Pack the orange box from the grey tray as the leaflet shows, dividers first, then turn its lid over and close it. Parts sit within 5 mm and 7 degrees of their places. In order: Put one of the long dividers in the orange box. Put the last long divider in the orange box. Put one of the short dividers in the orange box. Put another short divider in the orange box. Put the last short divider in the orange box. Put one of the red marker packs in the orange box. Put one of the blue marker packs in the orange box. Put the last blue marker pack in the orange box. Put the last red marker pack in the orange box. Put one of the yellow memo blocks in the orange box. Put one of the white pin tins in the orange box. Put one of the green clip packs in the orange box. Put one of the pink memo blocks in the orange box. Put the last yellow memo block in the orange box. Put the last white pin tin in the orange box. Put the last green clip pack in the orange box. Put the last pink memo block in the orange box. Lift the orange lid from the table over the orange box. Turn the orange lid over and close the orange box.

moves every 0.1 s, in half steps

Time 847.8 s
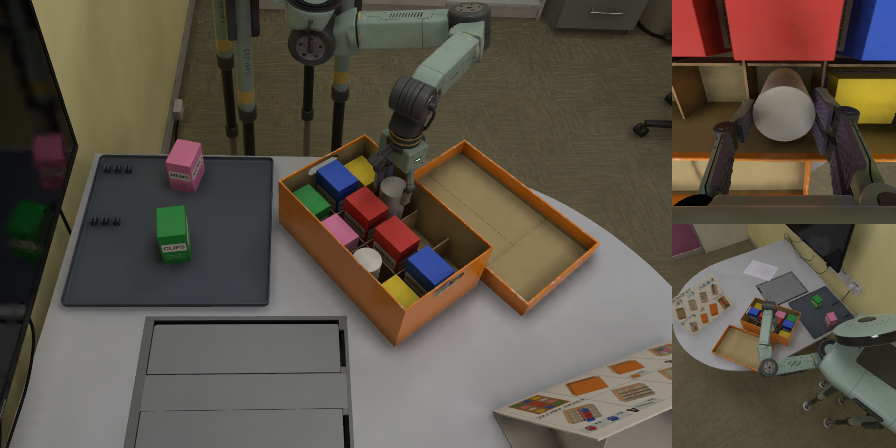C552 R550747465500600500437500577058e590700545

R500538500
R500518500
hold
hold
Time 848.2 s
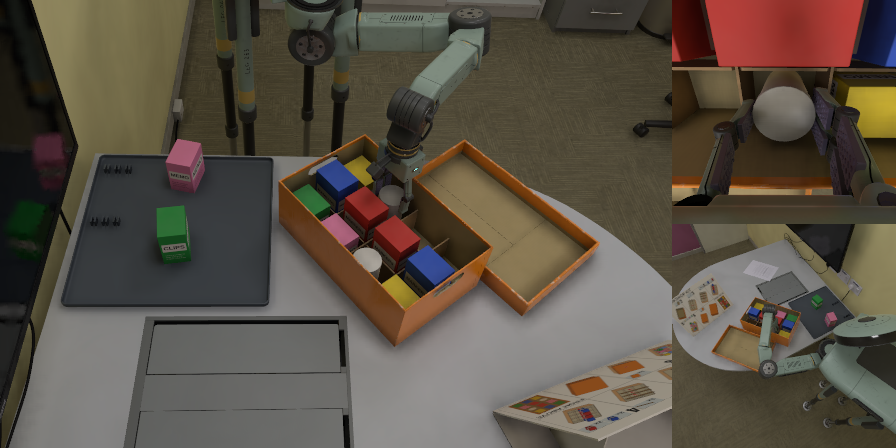C552 R550752465500600500437500577058e591703545

R500500500500500500510
R500500500500500500509
hold
hold
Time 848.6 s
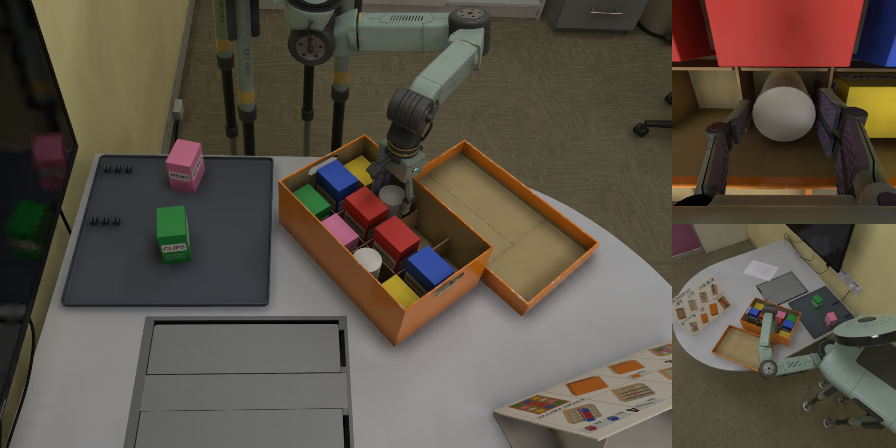C552 R550752465500600500437500577067e591703545

R500486500
R500460500
R495436498
R487424497
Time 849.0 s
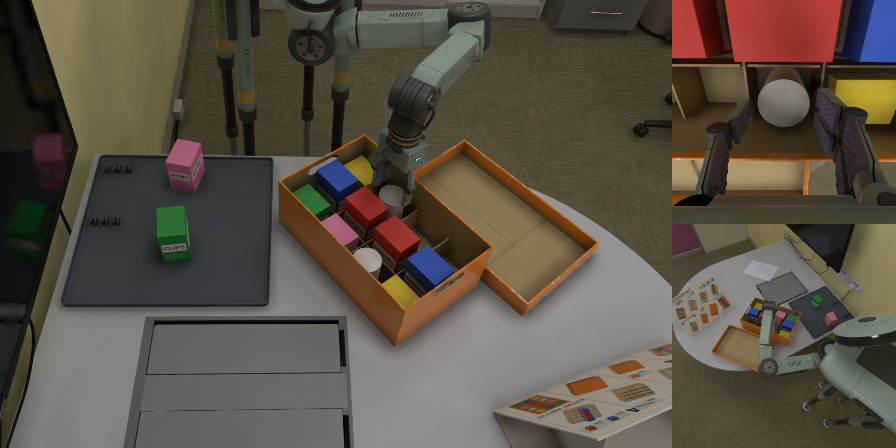C552 R550743465500600500437501577067e590699545

R470426493500504500500
R445434490500508500500
R422452484501510502500
R406474478502512499500
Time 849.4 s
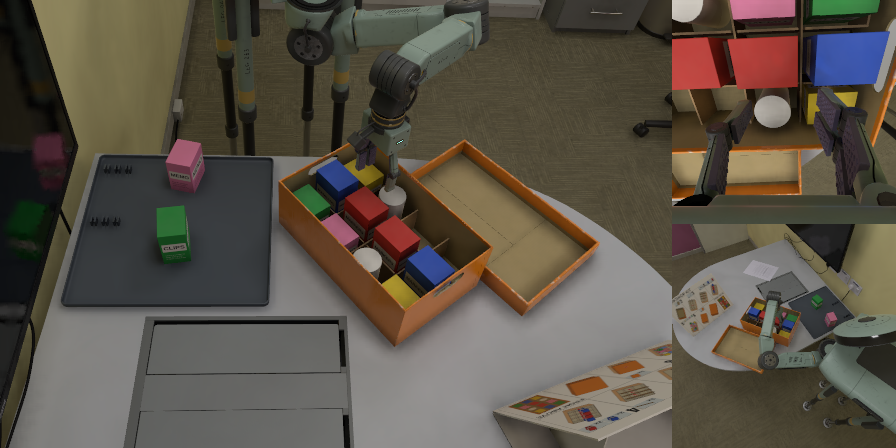C552 R537731462500600500441500581067e586691538

R396492477502512499500
R392500477500514500500
R393504478499514503500
R394504477499514503500
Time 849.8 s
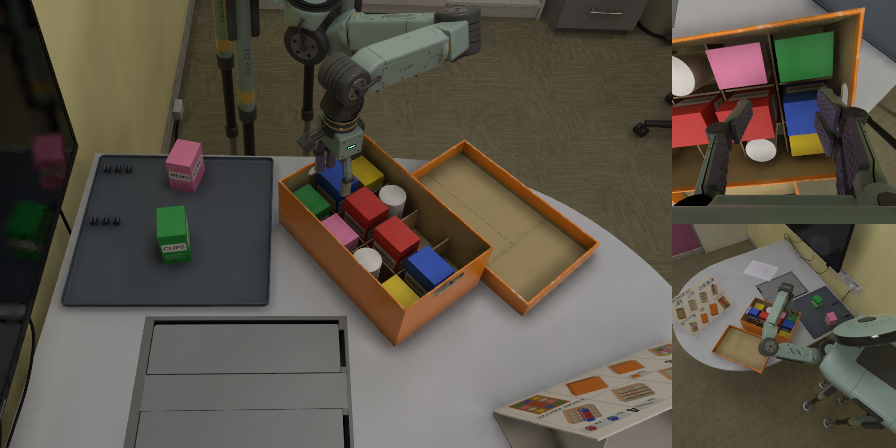C552 R515731458500600500449500586067e579687523

R394504477500514500500
R394504477500512500500
R393504478498512501500
R392504477499514503500
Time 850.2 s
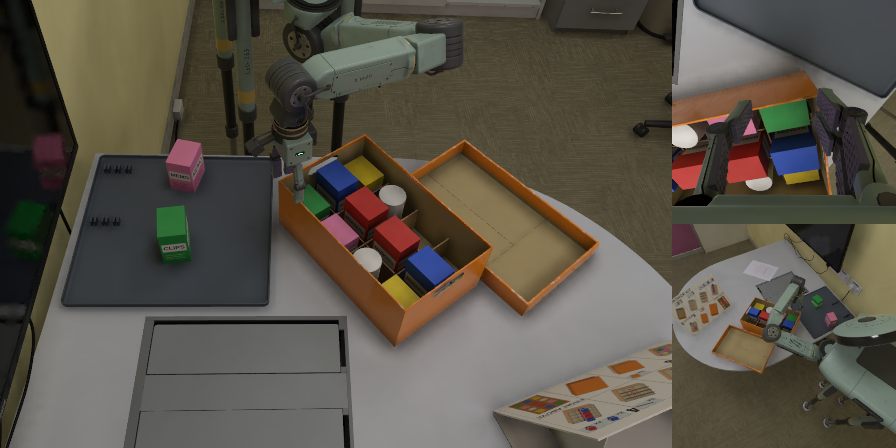C552 R493732453501600500457500590067e567684507

R393502476500514500500
R392502477500514500500
R394504477498514501500
R397504478499512503500
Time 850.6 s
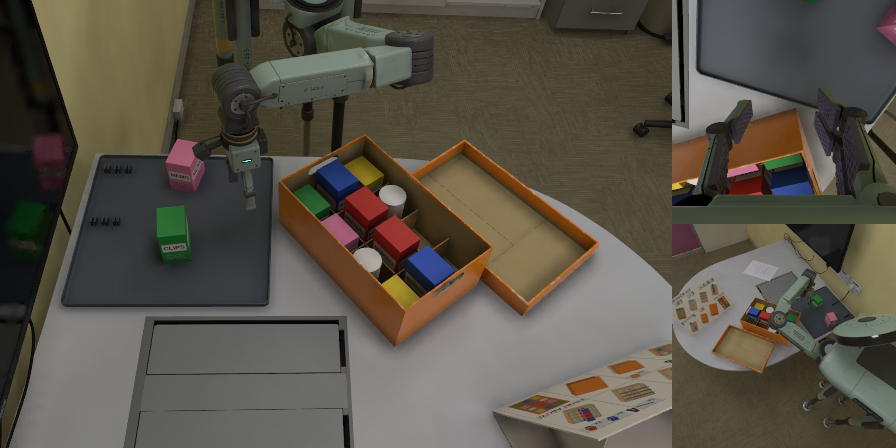C552 R471733448501600500467500594067e551683493

R394504477499512503500
R392504477498514501500
R394504477498514501500
R397504478498514501500
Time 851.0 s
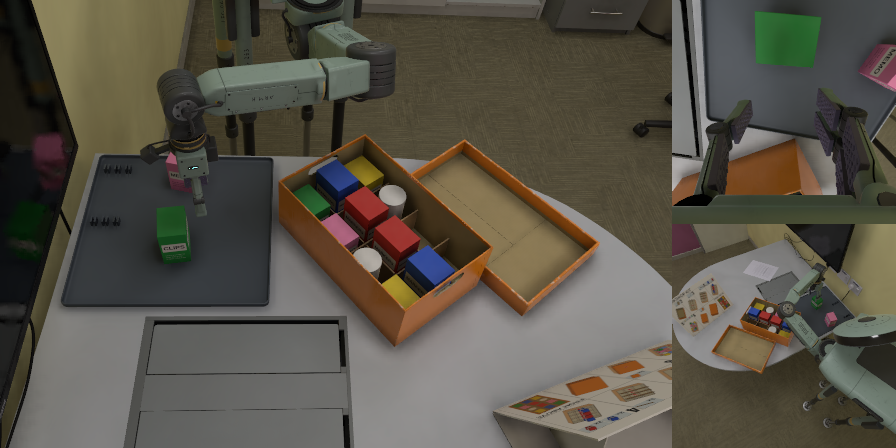C552 R449733443500600501476500597067e532684483

R411504480498512501500
R432502485498508501500
R460502491498504501500
R484500495
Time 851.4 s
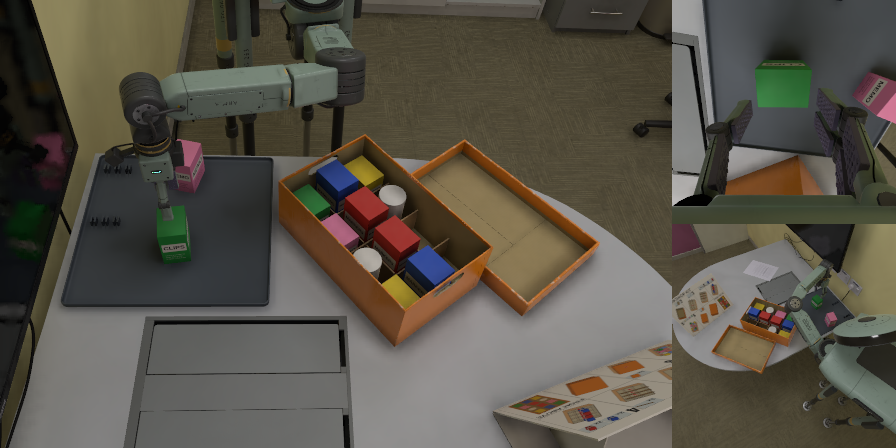C552 R436734441501600500481500598067e517685479

hold
R500500500
hold
R500500500500500500523
